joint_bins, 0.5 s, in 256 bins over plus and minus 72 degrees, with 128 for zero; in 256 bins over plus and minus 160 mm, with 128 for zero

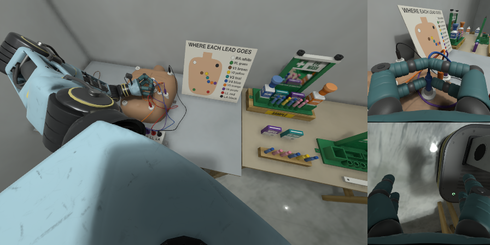R joints -43 7 0 59 -163 19 75, -52 -290 510, -5 0 -100, -5 100 0, 112, tips 19 -66 131, 19 66 131, -19 66 131, -19 -66 131. L joints 42 94 -108 87 57 69 107, 383 476 947, 89 -45 -6, -45 -89 -2, 0, tips 19 5 107, 19 -6 107, -19 -11 107, -19 11 107. Torso joints 758. Base. Head 40 62. Camera 98 42 1439, 36 30 -88, 64 -77 0

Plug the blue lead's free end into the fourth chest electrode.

128 128 128 128 128 128 128 255 128 128 128 128 128 128 128 128 128 128 128 128 127 126 127 126 129 128 128 0 128 128 128 128 128 128 128 128 128 128 128 128 128 128 128 128 128 128
